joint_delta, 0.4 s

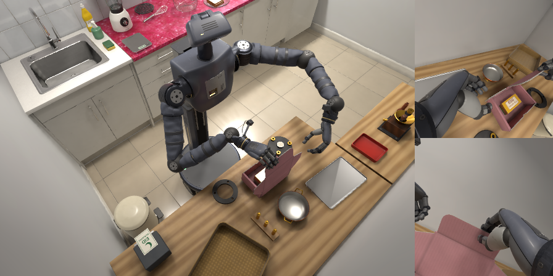R joints 32 28 -45 125 -18 -61 62, 578 -65 257, 74 25 -62, 64 -1 77, 0, tips 16 39 124, 20 55 126, 5 52 125, -13 50 122, -28 54 110. L joints 83 46 -86 77 121 -52 20, 614 138 213, -35 -64 -68, -93 31 19, 30, tips 15 -24 124, 21 -69 125, 4 -69 125, -13 -70 122, -28 -72 110. Torso joints 752. Base. Camera 827 -590 1220, -46 33 -82, 64 77 -5

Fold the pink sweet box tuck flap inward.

R343481515462128691669500t501518493i500489496m500496498r501496498l500497499 L499497500494501498497499t500500500i500500500m500500500r500500500l500500500 B500500500
